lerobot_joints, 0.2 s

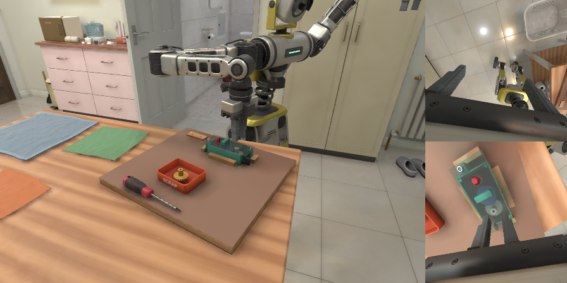R joints 90 113 -85 134 -87 93 19, 228 -421 1029, 0 0 -100, -4 100 0, 21. L joints -21 147 49 71 139 -114 28, 386 265 1376, 0 0 -100, 0 -100 0, 110. Torso joints 464. Base. Camera 733 -957 1400, -67 57 -47, 65 76 0
{"right_j1.pos": 89.5, "right_j2.pos": 113.1, "right_j3.pos": -84.8, "right_j4.pos": 133.9, "right_j5.pos": -86.8, "right_j6.pos": 93.1, "right_j7.pos": 18.7, "right_grip.pos": 19, "left_j1.pos": -20.5, "left_j2.pos": 146.7, "left_j3.pos": 49.4, "left_j4.pos": 71.3, "left_j5.pos": 138.9, "left_j6.pos": -113.9, "left_j7.pos": 27.7, "left_grip.pos": 100, "t1.pos": 464.0, "forward.pos": 0.0, "left.pos": 0.0, "turn_left.pos": 0.0}

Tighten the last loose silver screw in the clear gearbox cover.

{"right_j1.pos": 90.2, "right_j2.pos": 117.3, "right_j3.pos": -85.4, "right_j4.pos": 134.7, "right_j5.pos": -86.8, "right_j6.pos": 93.2, "right_j7.pos": -11.1, "right_grip.pos": 19, "left_j1.pos": -20.5, "left_j2.pos": 146.7, "left_j3.pos": 49.4, "left_j4.pos": 71.2, "left_j5.pos": 138.9, "left_j6.pos": -113.9, "left_j7.pos": 27.7, "left_grip.pos": 100, "t1.pos": 463.5, "forward.pos": -0.1, "left.pos": 0.0, "turn_left.pos": 0.0}
